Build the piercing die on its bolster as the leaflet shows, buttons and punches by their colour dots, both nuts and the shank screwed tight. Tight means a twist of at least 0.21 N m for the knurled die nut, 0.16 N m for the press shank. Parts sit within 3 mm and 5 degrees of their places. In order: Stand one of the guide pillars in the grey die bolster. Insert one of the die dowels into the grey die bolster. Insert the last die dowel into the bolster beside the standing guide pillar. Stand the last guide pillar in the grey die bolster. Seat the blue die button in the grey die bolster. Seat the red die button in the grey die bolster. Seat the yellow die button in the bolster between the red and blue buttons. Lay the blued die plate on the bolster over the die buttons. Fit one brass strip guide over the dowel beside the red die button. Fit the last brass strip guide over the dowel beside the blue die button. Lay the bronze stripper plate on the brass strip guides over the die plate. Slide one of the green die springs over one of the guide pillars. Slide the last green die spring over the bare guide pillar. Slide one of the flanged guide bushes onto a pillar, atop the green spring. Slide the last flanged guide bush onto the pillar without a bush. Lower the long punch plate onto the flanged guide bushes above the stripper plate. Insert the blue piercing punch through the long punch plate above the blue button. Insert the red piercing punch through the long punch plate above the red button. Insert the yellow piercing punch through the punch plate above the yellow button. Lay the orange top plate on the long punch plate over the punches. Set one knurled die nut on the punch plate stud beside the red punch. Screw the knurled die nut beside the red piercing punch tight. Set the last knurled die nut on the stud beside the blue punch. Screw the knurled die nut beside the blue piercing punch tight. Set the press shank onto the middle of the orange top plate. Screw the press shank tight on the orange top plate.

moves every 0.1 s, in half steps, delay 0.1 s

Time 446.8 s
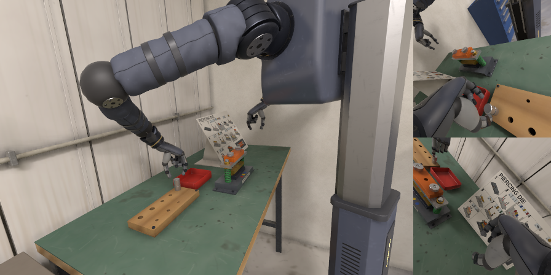C512 R560548511503600502402503520025t515519624i515575625m507544574r490541566l479539560e662490497 L461573430499600497407498464025t515481624i515426626m506457574r490460566l479461560e444491355

hold
R500500500
L500506500500498500500
L497520504502496500500
L495530503
L498530502504498499500
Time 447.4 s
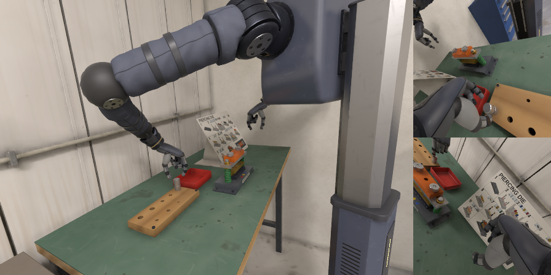C512 R561548511503600502402503520025t515519624i515575625m507544574r490541566l479539560e661490497 L461575430499600498407498462025t515481624i515426626m506457574r490460566l479461560e445492356

L498524500
L500512500
L500502500
hold
hold
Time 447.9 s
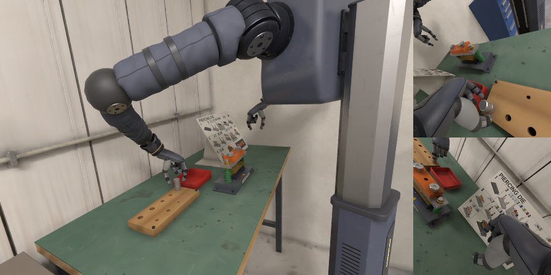C512 R561548511503600502402503520025t515519624i515575625m507544574r490541566l479539560e661490497 L460580430500600499408500462025t515481624i515426626m506457574r490460566l479461560e445494356

Lt500495500i500506500
hold
Lt500495500i500507500
Lt500496500i500507500
Lt500496500i500507500
Lt500496500i500507500
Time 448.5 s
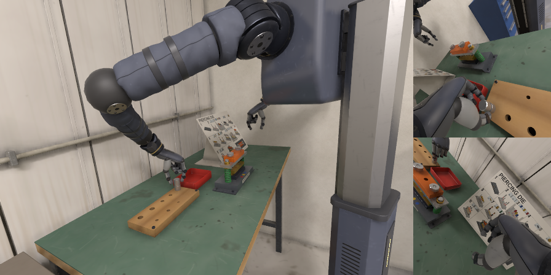C512 R561548511503600502402503520025t515519624i515575625m507544574r490541566l479539560e661490497 L460580430500600499408500462015t515475624i515433626m506457574r490460566l479461560e445494356

Lt500496500i500502499
Lt500498499i501505498
Lt500493498i501511497m500500498r500500498l500499498
Lt501488496i502516495m500500497r500500497l500500497
Lt501485496i502516495m500500497r500500497l501500497
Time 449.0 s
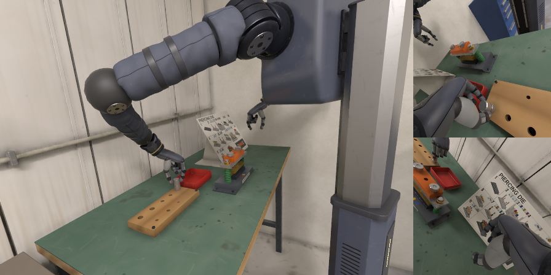C512 R561548511503600502402503520025t515519624i515575625m507544574r490541566l479539560e661490497 L460580430500600499408500462012t515473624i515437625m506456574r490460566l479461560e445494356

Lm500500497r500500497l501500497
Lm500500497r500500497
Lm500500497r500500497l500500498
Lm500500497r500500497l500500498
L500494500
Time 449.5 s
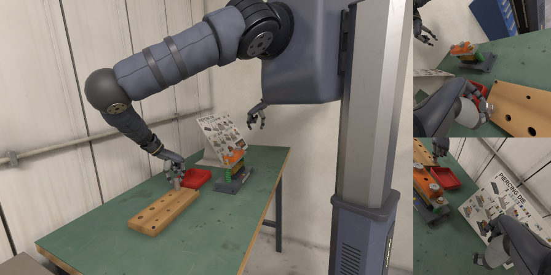C512 R561548511503600502402503520025t515519624i515575625m507544574r490541566l479539560e661490497 L460580430500600499408500462011t515473624i515438625m506456570r490460561l479461555e445494356

L500478500t501485496m500500497r500499497l500499498
L502456500
L506434501502498500500m500500497l500499498
L517422506500496500500m500500497r499499499
L538418516500496498500
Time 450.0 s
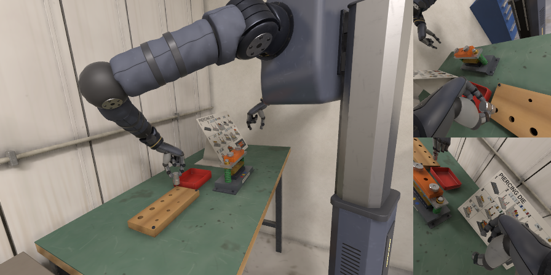C512 R560548511504600502402503520025t515519624i515575625m507544574r490541566l479539560e661490497 L461573430500600500408500461011t515473624i515438625m506456566r490459558l479460553e444490353

L556424524500494498500
L572436529500494500500m500499499r500499499l500499499
L583450534500494500500e493488525
L590464537500494500500
L592472538500494498500
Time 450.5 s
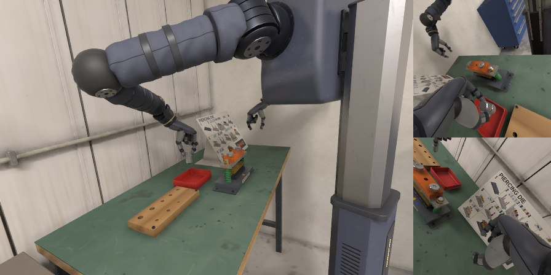C512 R560548511504600502402503520025t515519624i515575625m507544574r490541566l479539560e661490497 L474554436500600500410500457011t515473624i515438625m506455563r490458556l478459551e443485354

L592474538500494498500
L592476538500494500500
L594478538500494500500
L594480538500494498500
L590486537500494498500
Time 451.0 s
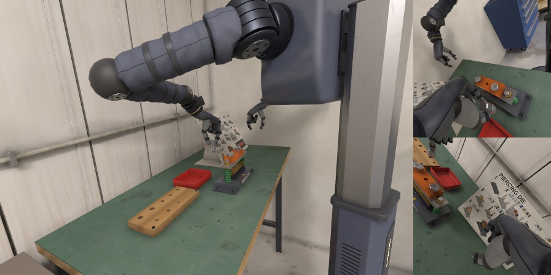C512 R560548511504600502402503520025t515519624i515575625m507544574r490541566l479539560e661490497 L502546448500600500413500451011t515473624i515438625m506455563r490458556l478459551e442487370

L583498534502494500500e517516573
L568512526502496500500e518516561
L547522518500496500500
L525528509
L508526502
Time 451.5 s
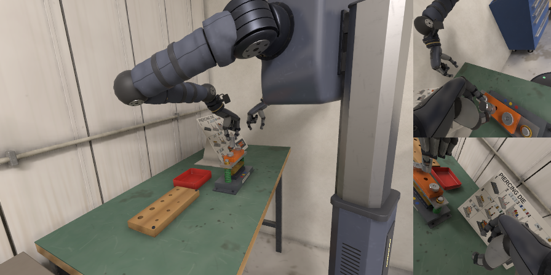C512 R561548511503600502402503520025t515519624i515575625m507544574r490541566l479539560e661490497 L522547457500600500415500447011t515473624i515438625m506455563r490458556l478459551e447492388

L500514500
hold
hold
L500500500
L500502502
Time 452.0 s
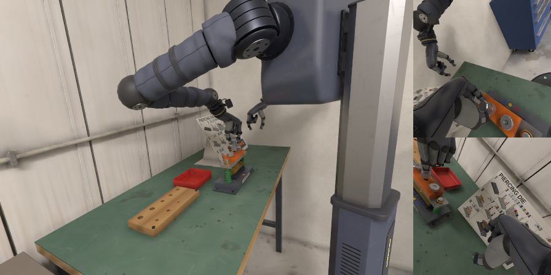C512 R560548511503600502402503520025t515519624i515575625m507544574r490541566l479539560e661490497 L523551457500600500415500447011t515473624i515438625m506455563r490458556l478459551e448494389

L500504502
L500506500
L500506500
L500504500
L500502500
